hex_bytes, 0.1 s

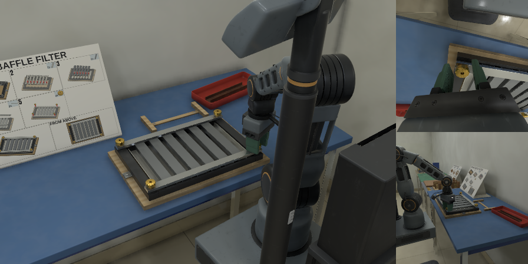R 179 718 1008, 0 100 -1, -60 -1 -80, 40. Base. Camera 766, 1 56 83, 100 -1 0

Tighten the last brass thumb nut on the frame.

8008007C6800800800926800800800
